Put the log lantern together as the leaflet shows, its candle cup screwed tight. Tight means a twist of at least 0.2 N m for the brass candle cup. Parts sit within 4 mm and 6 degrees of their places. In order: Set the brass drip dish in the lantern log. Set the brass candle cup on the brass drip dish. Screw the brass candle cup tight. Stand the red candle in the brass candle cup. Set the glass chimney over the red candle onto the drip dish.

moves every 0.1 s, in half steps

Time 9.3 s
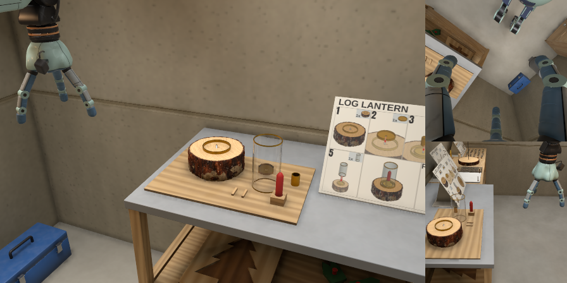C525 R411569448500600500404500530142t500418647i571541647m429541647e385516365

hold
hold
R500502500e500494500
Re500486500
Re499480497
Re499476497
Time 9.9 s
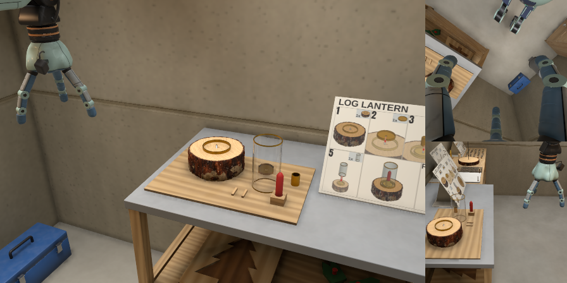C525 R411569448500600500404500530142t500418647i571541647m429541647e385514365

Re499470497
R500502500e500466500
Re500464500
Re500462500
Re500460500
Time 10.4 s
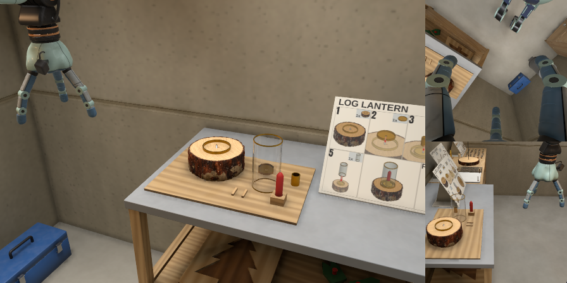C525 R411570448500600500404500530142t500418647i571541647m429541647e384505365

Re502460501
Re501460503
Re501460503
Re502460504
R500500500e501464505
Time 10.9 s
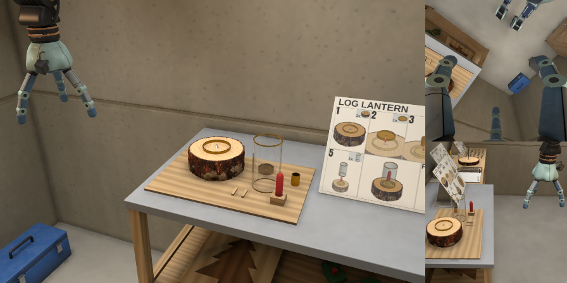C525 R411570448500600500404500530142t500418647i571541647m429541647e385493366

Re501470505
R500498500e502474504
Re501478503
R500498500
R500498500
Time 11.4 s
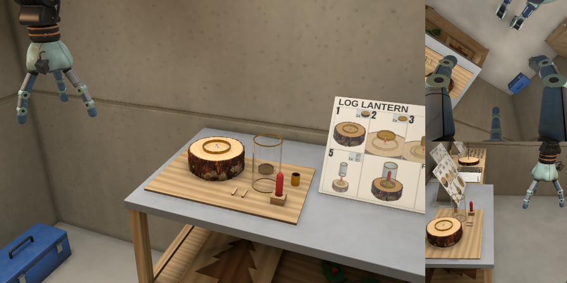C525 R411570448500600500405500530142t500418647i571541647m429541647e385487367

hold
hold
hold
hold
B501499500
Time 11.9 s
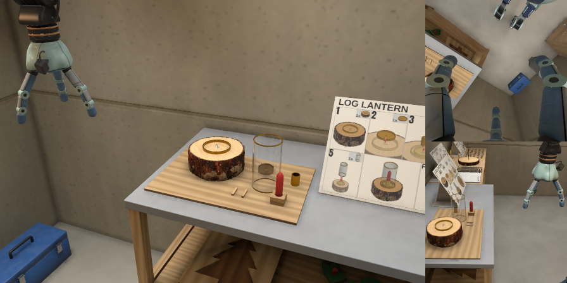C525 R411569448500600500405500530142t500418647i571541647m429541647e385487367

B504495499
B509490497
B514485496
B519481495
B523477494
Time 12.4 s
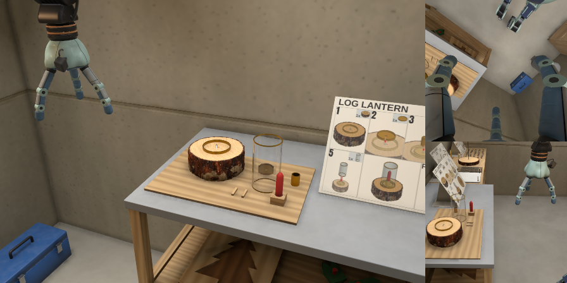C525 R421569452500600500405500531142t500418647i571541647m429541647e393487371

B525473492
B528469491
B531466491
B533464491
B534464490
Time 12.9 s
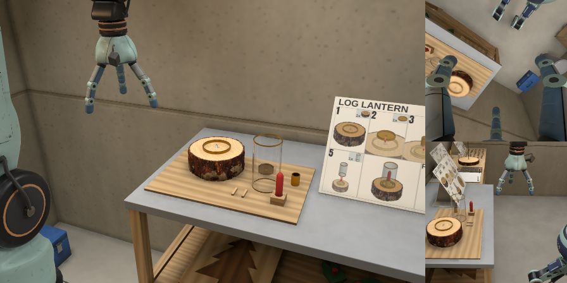C525 R447569461500600500406500534142t500418647i571541647m429541647e414487380

B534464490
B534464490
B533465491
B532466491
B529468491
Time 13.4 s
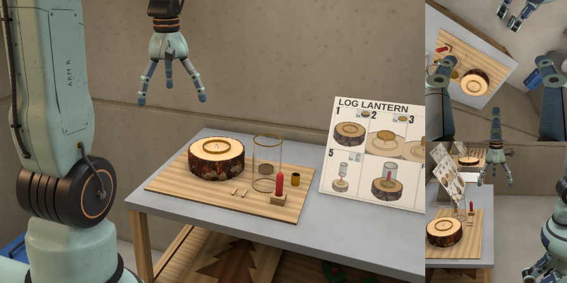C525 R474569471500600500407500538142t500418647i571541647m429541647e439487391

B527471492
B524475493
B519479495
B515484496
B511489497
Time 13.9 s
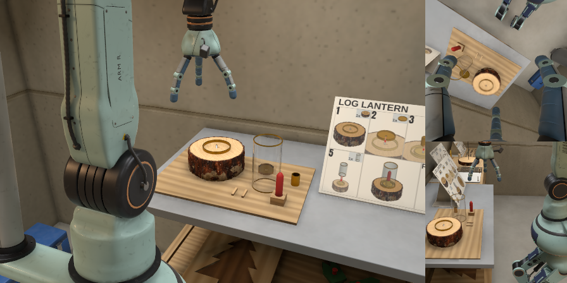C525 R491569475500600500408500540142t500418647i571541647m429541647e456487397

B506494498
hold
hold
R497506510500510500500t500503500i497498500m503498500
R499514525500520500500t500512500i490494500m510494500
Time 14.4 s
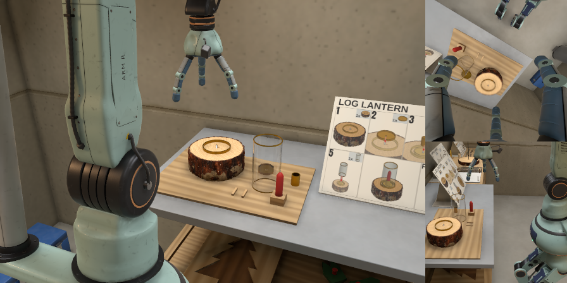C525 R492570477500600500411500545142t500420647i568539647m432539647e458487399

R502526543500530500500i490494500m510494500
R504534556500540500500t500510499i491495499m509495499
R505546569500548500500t500506500i491495500m509495500
R510556581500554500500t500505500i490495500m510495500
R517562585502556501500t500505500i490494500m510494500
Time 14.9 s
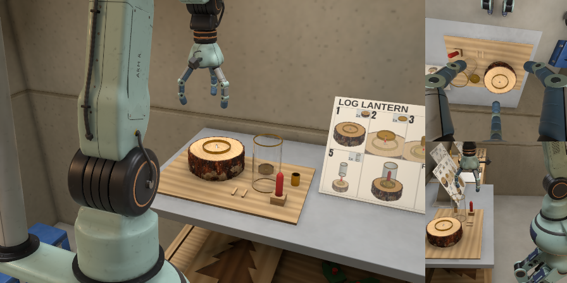C525 R493582495500600499437501578108t500435647i552530647m448530647e464491416

R523562582503556499500t500507500i490494500m510494500
R532564575503558499500t500508500i490494500m510494500
R539566570501558498500t500508500i496498500m504498500
R548568564501558498500t500508500i496498500m504498500
R555570556503556499500t500509500
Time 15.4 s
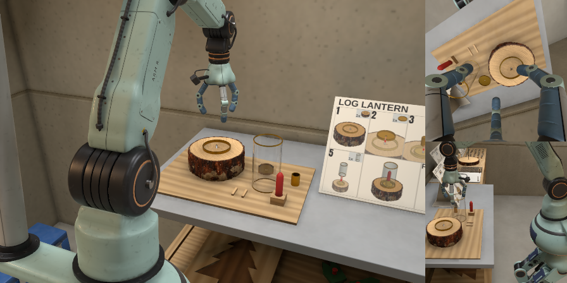C525 R503600515500600499487501599084t500447647i542524647m458524647e473503438

R564568545503556499500t500499500i497498500m503498500
R569568540503558499500t500508499i484491497m516491497
R576566532501558498500t500504499i496497499m504497499
R581566525501556498500t500514498i488493497m512493497
R582566515503556499500t500500501i508504501m492504501
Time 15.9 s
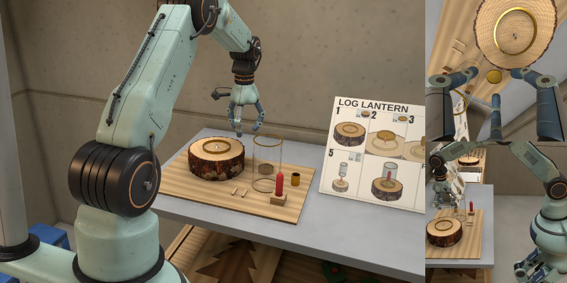C525 R523619524499600499540501592059t500459645i531518645m469518645e485519453

R584562509503556499500t500497501
R577554504501552498500
R564548499501544498500
R548540498501534498500m499501500
R534532497501524498500
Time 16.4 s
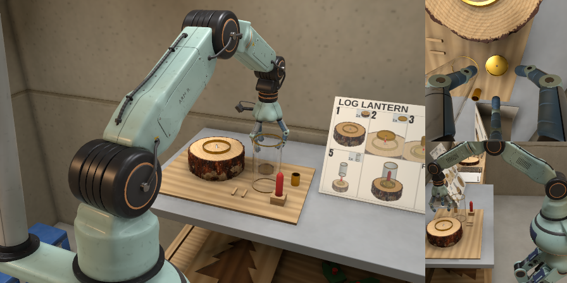C525 R539632525499600500572501569077t500454647i540523646m460523646e497533459

R517522499501512498500
R507516500
R503510499
R500504500
hold
R500498500
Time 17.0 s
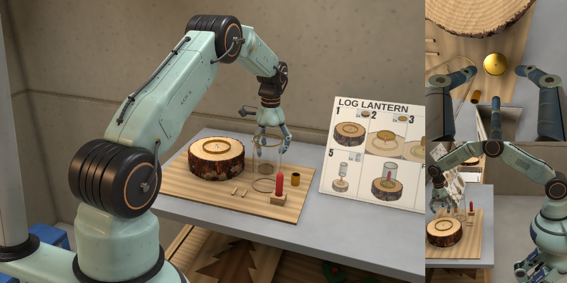C525 R542636525500600500576500565077t500453647i540523646m460523646e498535459

hold
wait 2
R498508499t500501500
R497520501
R497530501
R497538501
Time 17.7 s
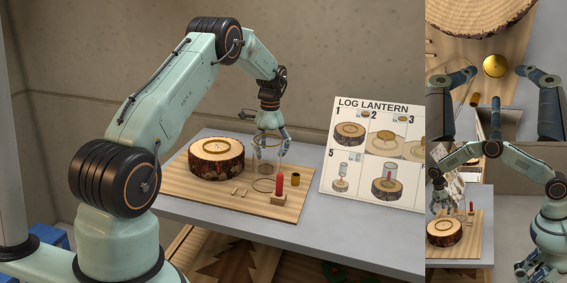C525 R542638525500600500576500565076t500454647i540523646m460523646e499537460

R496542500
R497540501
R498536499
R500532500
R500524500
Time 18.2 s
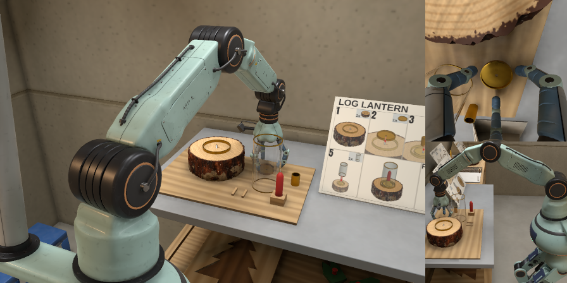C525 R541650525500600500576500565076t500454647i540523646m460523646e500542462

R500516500
hold
R500502500
hold
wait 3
Rt500512500i490494500m510494500
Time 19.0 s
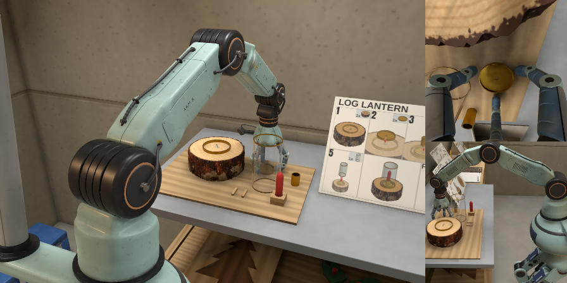C525 R541652525500600500576500565076t500454647i540523646m460523646e500543463

hold
Rt500512500i489494500m510494500
Rt500500499i500501500m504498500
Rt500503499i497498499m503498499
Rt500507498i492496498m508496498
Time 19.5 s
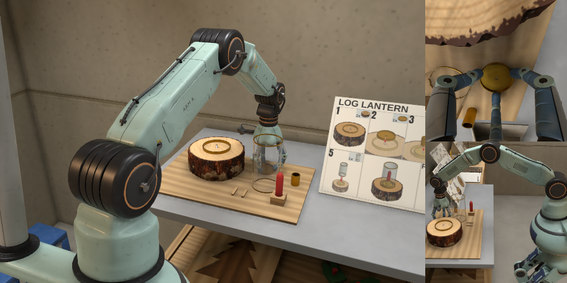C525 R541652525500600500576500565054t500465646i531518646m470517646e500543463

Rt500510498i489494497m510494497
Rt500508498i488494497m511494497
Rt500509498i487493497m512493497
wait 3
R500490500500494500500
R499476502500486500500
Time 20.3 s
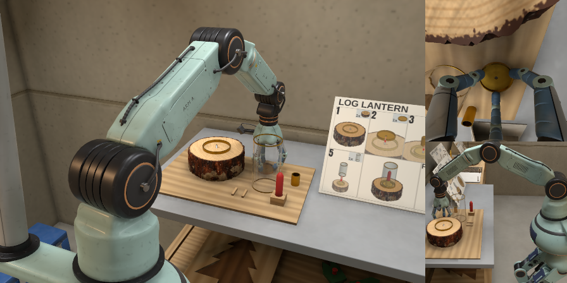C525 R541650525500600500574500568051t500469646i530517647m471516647e500542463

R498454503500476500500
R494438506499468502500
R486422515499464502500
R477416526500460500500
R461420537500456500500
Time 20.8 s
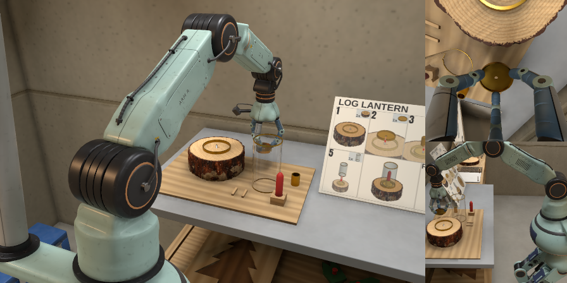C525 R537631529500600501548500588051t500469646i530517647m471516647e496535460

R447434545498456499500
R429456544498456499500
R415474535500458500500
R406486516499458502500
R404496496499458502500
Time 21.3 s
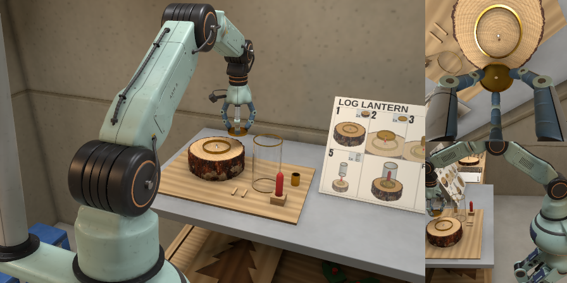C525 R515622537500600500508500600051t500469646i530517647m471516647e485529462

R415502482500460500500
R429506474500466500500
R450512474499474502500
R467516480499482502500
R483518490
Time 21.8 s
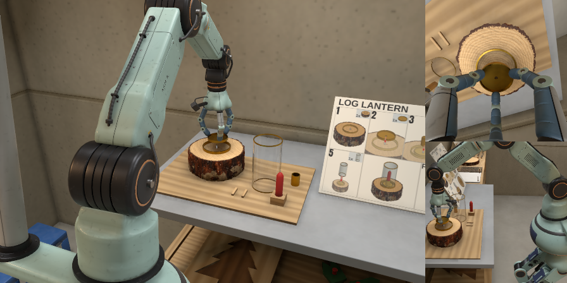C525 R501624532500600500483500599051t500469646i530517647m471516647e477521458

R493514496500498500500
R498508499
hold
hold
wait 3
R501508498
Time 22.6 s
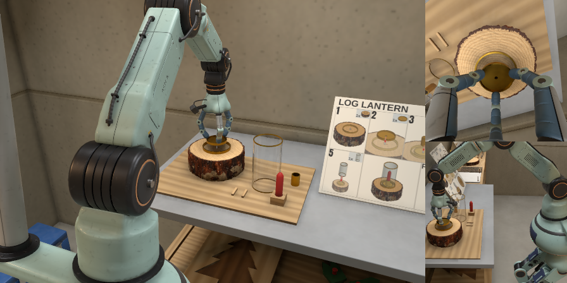C525 R500626531500600500482500598051t500469646i530517647m471516647e477521459

R499516497
R499518497
R498516499
R500516500
R500518500
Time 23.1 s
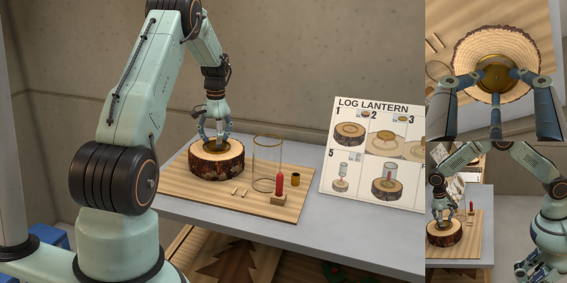C525 R500631531500600500482501598051t500469646i530517647m471516647e478523460

hold
R500502500
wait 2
Rt500507497i489494496m511495496
Rt500502499i495497498m505498498
R500500500t500495500i501501499m498502499
R500498500500498500500t500493501i503502500m496503500
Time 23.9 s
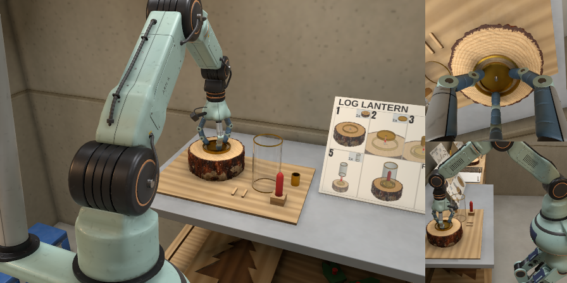C525 R500632531500600500482500598051t500467646i530517646m471516646e478523460

R500488500500492500500i504503500m495503500
R504474500500484500500t500497500i503502500m497502500
R521462501500474500500i501501500m499501500
R542456500500466500500
R567452498499460502500
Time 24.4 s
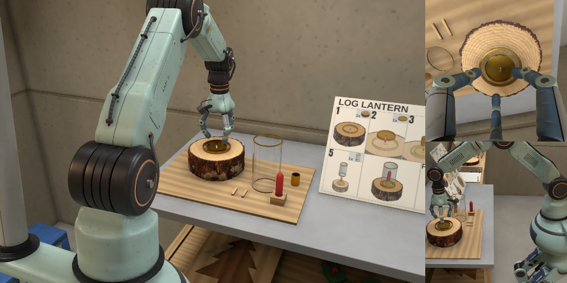C525 R504625531500600500464500593061t500462647i533519646m467519646e479521458

R585448495499454502500
R590448491500452500500
R589450484500452500500
R587450476500452500500
R587452468500452500500
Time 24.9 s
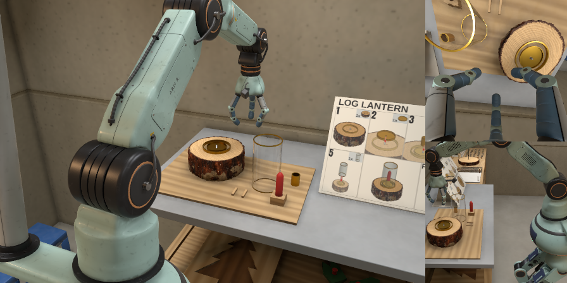C525 R528610528499600500427499568061t500461647i533519646m467519646e489522454

R585456460499454497500
R583462452499452497500
R579476443500452500500
R577496434500452500500
R568526434500452500500
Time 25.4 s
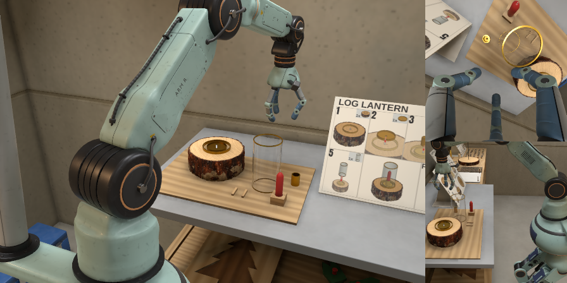C525 R549602515500600500406500533061t500461647i533519646m467519646e498520447

R554552442498452499500
R540576454498452499500
R525590466500454500500
R514590480501458498500
R506578490501462498500
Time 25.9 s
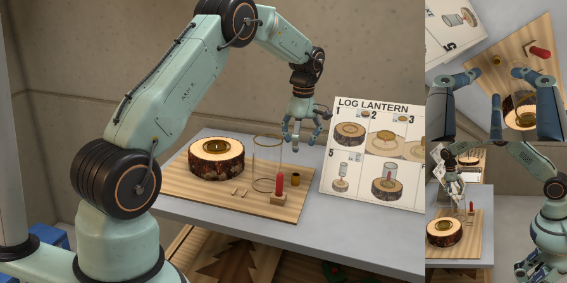C525 R561623502500600500401500485061t500461647i533519646m467519646e505525446

R501562494500470500500
R501546498500480500500
R500532500501490498500
R500520500
R500508500
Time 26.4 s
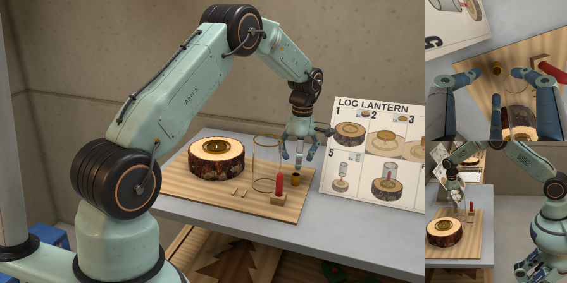C525 R561635501500600500405500469061t500461647i533519646m467519646e507529448

hold
R500500500
hold
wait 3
R501510498t500512500i490494500m510494500
R501522498t500503499i496498499m504498499
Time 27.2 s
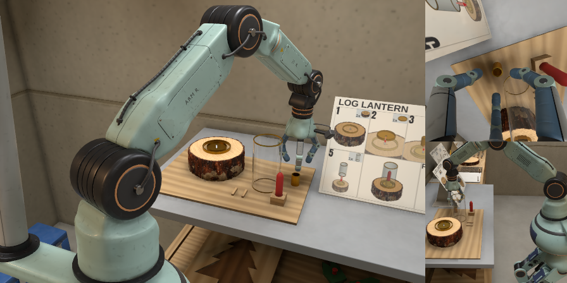C525 R561637501500600500405500469051t500467647i529517647m471517646e507529448

R501536498t500503500i497498500m503498500
R500544500t500505500i496498500m504498500
R498544499t500504501i497498501m503498501
R496536500t500505500i496498500m504498500
R496526500i497498499m503498499
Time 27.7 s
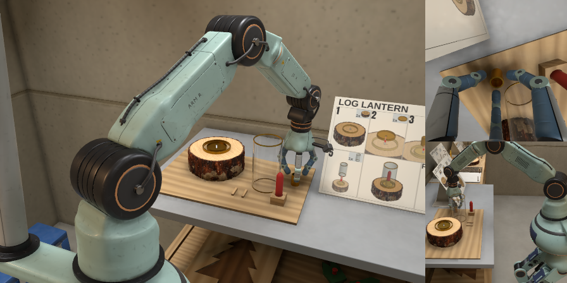C525 R561647501500600500405500469041t500472647i525515647m475514647e509535450

R497516501t500507498i492495497m508495497
R498508499t500502499i498499499m502499499
Rt500499500i501501501m499501501
R500500500t500497501
Ri502501501
hold
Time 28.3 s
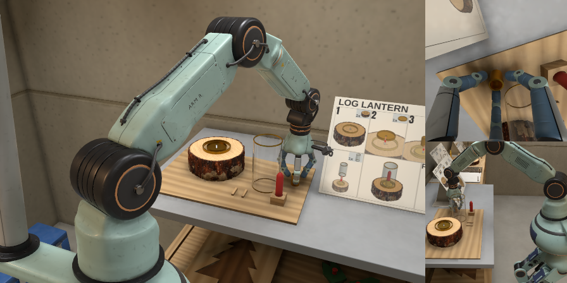C525 R561649501500600500405500469038t500473646i523514646m477514646e510535451

hold
Rt500504500i496498500m504498500
hold
Rt500505500i496498500m504497500
Rt500504500i496498500m504497500
Rt500504500i496498500m504498500
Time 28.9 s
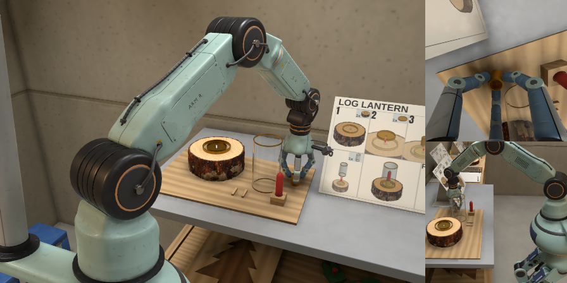C525 R561649501500600500405500469026t500479646i518511646m482510646e510535451

Rt500504500i496497500m504498500
Rt500501500i500499500m501499500
R500498500t500505497i493496496m507496496
R504488500500496500500t500510495i486492493m514492493
R509472501500492500500t500514493i483490490m517490490
R509450505500488500500t500513494
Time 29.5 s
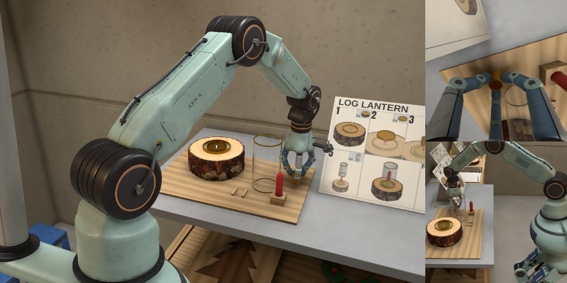C525 R561646501500600500406500466021t500481646i516510646m484509646e509534450

R503432514498484499500
R493420535498480499500
R480418556500478500500i485491492
R469430575499478502500
R458446585499478502500
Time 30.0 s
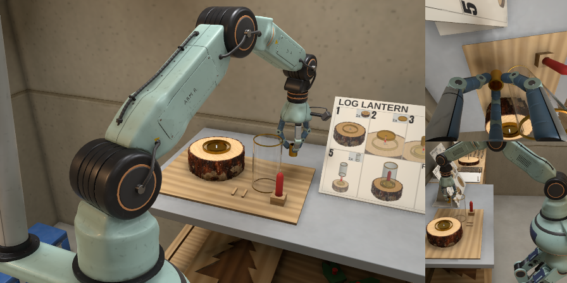C525 R558626513500600500414500449021t500481646i516509646m484509646e504531452

R444464588500478500500
R432474585500478500500
R418486574500478500500
R407494561502478501500
R400498542502478501500
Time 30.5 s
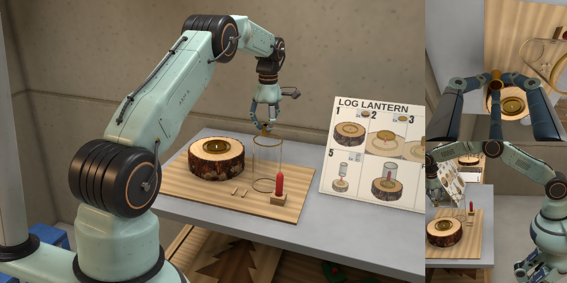C525 R538620534500600499426500432021t500481646i516509646m484509646e495535461

R395502523500478500500
R392506505500476500500
R393506491502478501500
R405508483501480503500
R423510477499482502500
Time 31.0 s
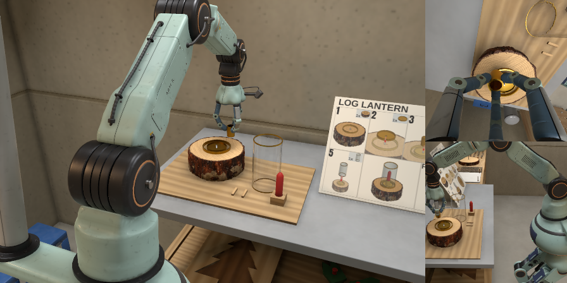C525 R509621535500600500442500418021t500481646i516509646m484509646e481524460

R442512479500486500500
R458512484500492500500
R477514491499496502500
R492514498
R498510499
